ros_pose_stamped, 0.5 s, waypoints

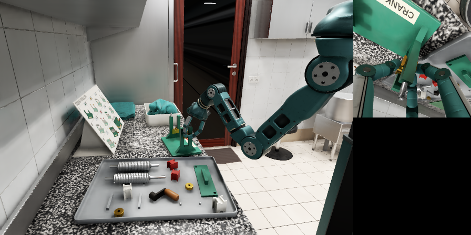R 490 -269 949, 37 18 -91, -45 89 0, 21, tips 0 -33 153, 10 6 152, -10 6 152. Base. Camera 417 651 1358, 13 -93 -33, -99 -14 1
pose: {position: {x: 0.4899, y: -0.2687, z: 0.9493}, orientation: {x: -0.224, y: 0.952, z: 0.049, w: 0.205}}
gripper: {position: 0.0211}
thumb: {thumb_x: 0.0000, thumb_y: -0.0327, thumb_z: 0.1528}
index: {index_x: 0.0103, index_y: 0.0059, index_z: 0.1523}
middle: {middle_x: -0.0103, middle_y: 0.0060, middle_z: 0.1522}
base: {forward: 0.0000, left: 0.0000, turn_left: 0.000}

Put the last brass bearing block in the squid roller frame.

pose: {position: {x: 0.4894, y: -0.2689, z: 0.9073}, orientation: {x: -0.224, y: 0.952, z: 0.048, w: 0.205}}
gripper: {position: 0.0063}
thumb: {thumb_x: 0.0000, thumb_y: -0.0105, thumb_z: 0.1437}
index: {index_x: 0.0061, index_y: 0.0038, index_z: 0.1501}
middle: {middle_x: -0.0069, middle_y: 0.0037, middle_z: 0.1502}
base: {forward: 0.0001, left: 0.0000, turn_left: 0.000}
